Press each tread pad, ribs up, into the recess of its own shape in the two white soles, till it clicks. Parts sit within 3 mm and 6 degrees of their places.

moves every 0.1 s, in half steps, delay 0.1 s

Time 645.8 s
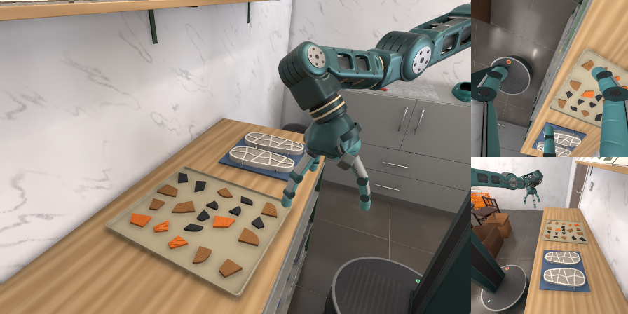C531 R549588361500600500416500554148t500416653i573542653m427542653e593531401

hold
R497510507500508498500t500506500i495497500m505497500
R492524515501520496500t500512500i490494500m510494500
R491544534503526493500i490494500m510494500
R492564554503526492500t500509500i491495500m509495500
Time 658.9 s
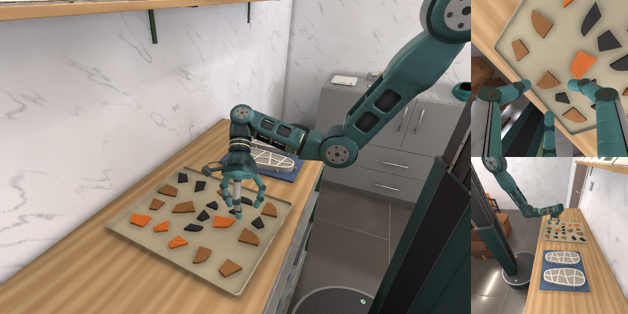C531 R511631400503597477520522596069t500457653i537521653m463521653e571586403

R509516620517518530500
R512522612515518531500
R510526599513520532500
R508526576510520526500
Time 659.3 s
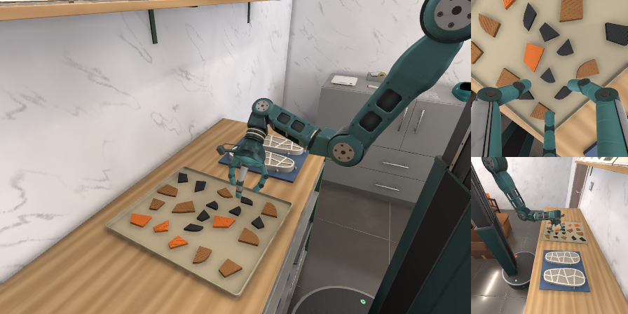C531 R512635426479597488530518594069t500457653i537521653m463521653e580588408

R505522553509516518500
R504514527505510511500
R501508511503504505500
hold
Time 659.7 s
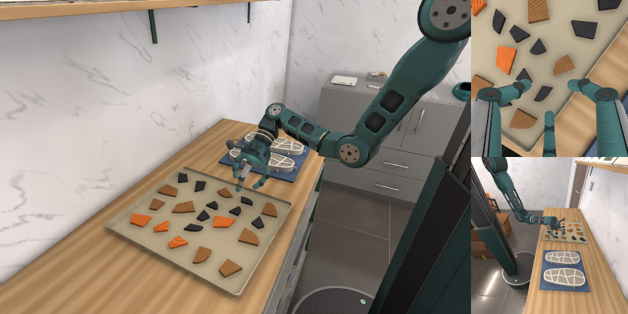C531 R513639436466594495537518591070t500457653i537521653m463521653e586590408

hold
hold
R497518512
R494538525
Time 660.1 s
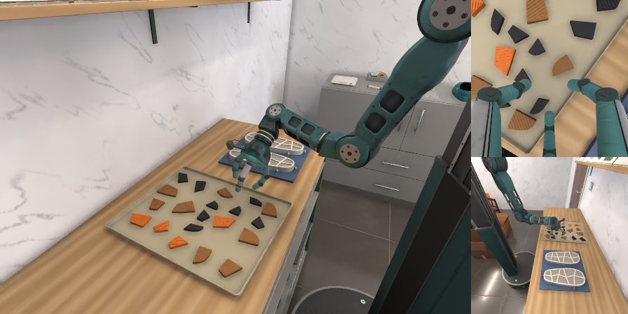C531 R513639436466594496537517591070t500457653i537521653m463521653e586590408

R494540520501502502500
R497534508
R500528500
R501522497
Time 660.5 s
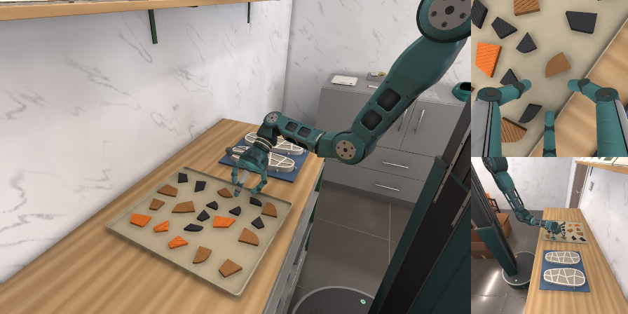C531 R512648440466594496538518591070t500457653i537521653m463521653e584589411

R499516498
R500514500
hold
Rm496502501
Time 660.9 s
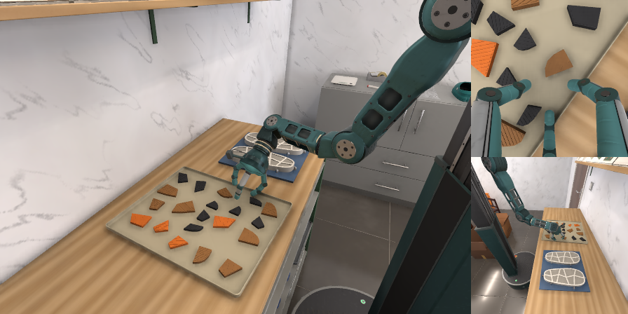C531 R512649440466594497538517591067t500457653i537521653m466520652e584589411

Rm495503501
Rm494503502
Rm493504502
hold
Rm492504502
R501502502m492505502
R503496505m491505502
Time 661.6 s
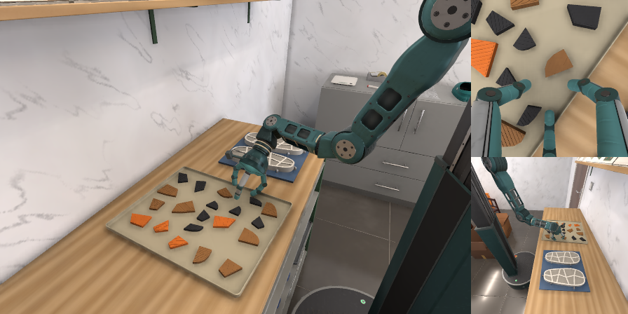C531 R512650440467594497538517591067t500457653i537521653m466520651e584589411

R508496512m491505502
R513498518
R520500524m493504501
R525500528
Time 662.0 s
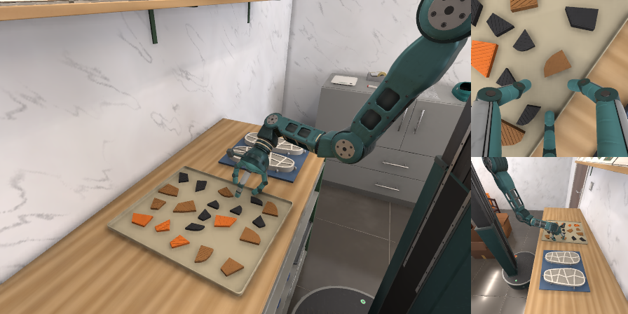C531 R513649442466594497538517591070t500457653i537521653m462522653e584589412

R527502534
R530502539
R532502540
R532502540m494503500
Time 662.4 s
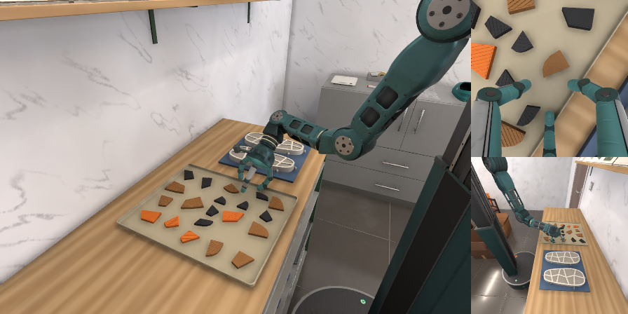C531 R519649448465594496538517591070t500457653i537521653m462522653e585588415

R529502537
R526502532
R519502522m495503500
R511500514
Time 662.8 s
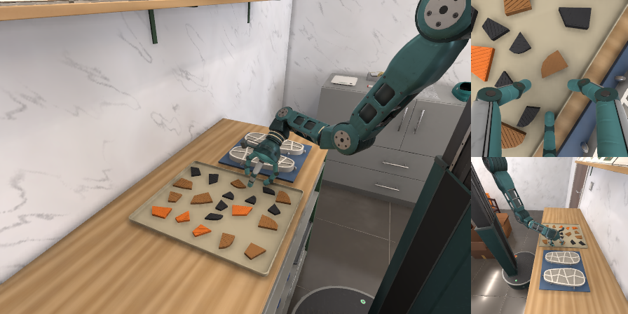C531 R524648456465594496538518591071t500457653i537521653m461522653e586587419

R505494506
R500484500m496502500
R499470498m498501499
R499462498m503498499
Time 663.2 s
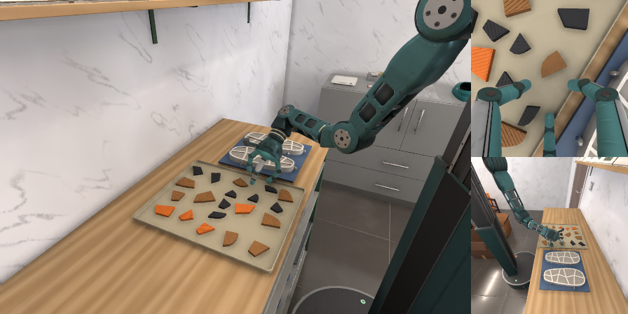C531 R526647457465594497538517591073t500457653i537521653m458524653e587586420

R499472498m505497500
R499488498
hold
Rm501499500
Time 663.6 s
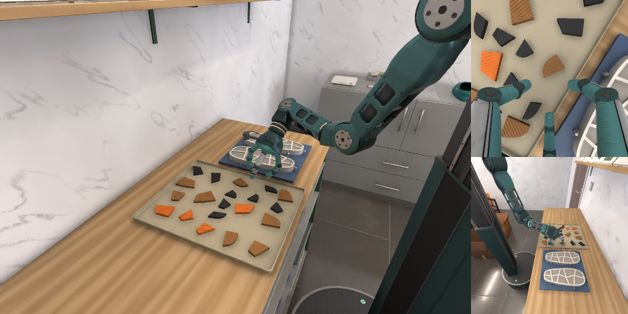C531 R526641457465594497538517591071t500457653i537521653m461522653e587587419

R500500500
hold
R499498498499500498500t500503500i497498500m503498500
R500490487501500493500t500504499i495497499m505497499
R500480473502502486500t500512497i485491496m515491496
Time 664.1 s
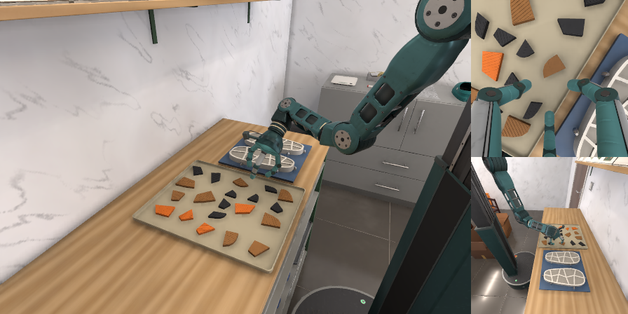C531 R526641457467594496538517591067t500458653i536521653m463521653e587587419

R501474451503504479500t500503499i497498499m504498499
R500470431504506471500t500499501i502501501m498501501
R504476412502506472500i507504502
R507486399500504478500
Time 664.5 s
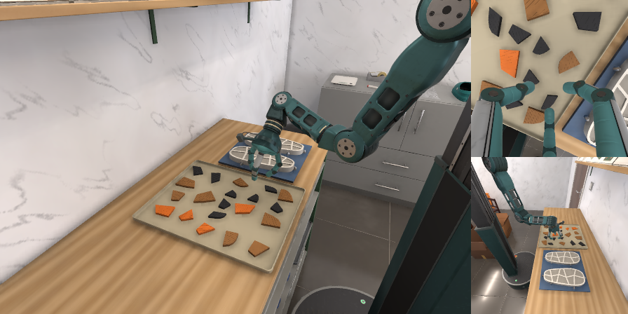C531 R526635445483599500543507590057t500462652i531518652m469518652e586589412

R511502393500496482500
R514514396498484487500
R517530405498476492500
R515540420500472491500
